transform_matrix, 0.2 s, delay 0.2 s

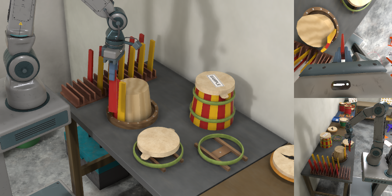R 332 -178 239, -12 -1 -99, -81 -58 10, 10. Camera -479 -1368 1071, 53 65 -54, 78 -63 1
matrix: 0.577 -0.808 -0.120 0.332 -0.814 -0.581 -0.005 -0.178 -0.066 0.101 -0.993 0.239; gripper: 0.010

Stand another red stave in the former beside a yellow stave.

matrix: 0.671 -0.732 -0.117 0.369 -0.738 -0.674 -0.020 -0.216 -0.065 0.100 -0.993 0.218; gripper: 0.000
